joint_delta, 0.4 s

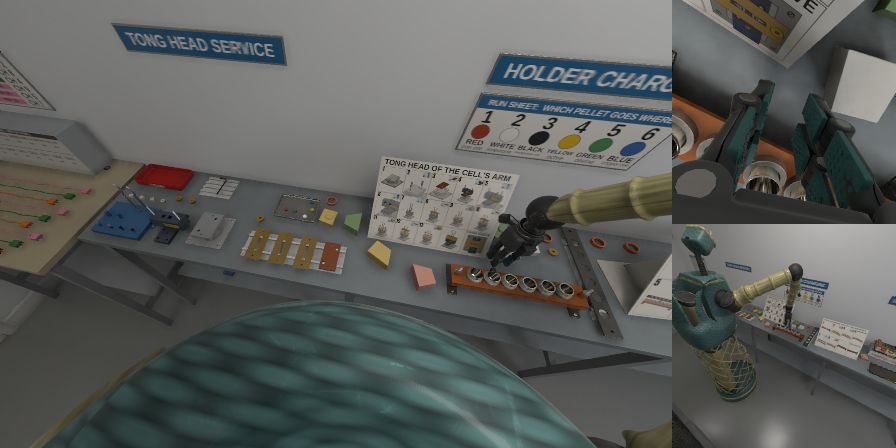R joints 127 42 9 113 -76 -33 26, 618 -415 918, -1 -1 -100, 29 -96 1, 30. Torso joints 798. Base. Camera 121 16 1636, 57 14 -81, 23 -97 0

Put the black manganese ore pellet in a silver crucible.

R527495490515514492570498 B500500500
